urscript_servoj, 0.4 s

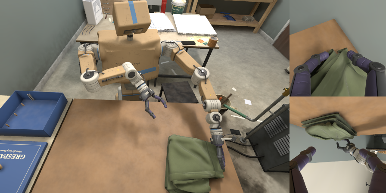R joints 95 -5 -82 102 -69 -54 51, 457 122 962, 71 51 -48, -62 78 -9, 92, tips 0 -55 146, 0 54 147. L joints 84 31 -97 39 -12 -4 -122, 766 391 874, 90 -5 -43, 31 -64 71, 37, tips 0 27 146, 0 -26 147. Torso joints 388. Base. Camera 907 -65 1630, -64 14 -75, 16 99 4
servoj([1.6524, -0.0811, -1.4287, 1.7772, -1.1988, -0.9349, 0.8867]) # right
rq_move(69) # right
set_thumb([0.000, -0.055, 0.146]) # right
set_index([0.000, 0.054, 0.147]) # right
servoj([1.4675, 0.5467, -1.6914, 0.6870, -0.2127, -0.0629, -2.1355]) # left
rq_move(180) # left
set_thumb([0.000, 0.027, 0.146]) # left
set_index([0.000, -0.026, 0.147]) # left
set_torso([0.388])
set_base([0.000, 0.000, 0.0000])

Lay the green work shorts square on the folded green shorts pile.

rq_move(68) # right
servoj([1.4911, 0.6292, -1.6899, 0.7813, -0.2298, -0.0727, -2.1374]) # left
rq_move(163) # left
set_thumb([0.000, 0.032, 0.146]) # left
set_index([0.000, -0.032, 0.147]) # left
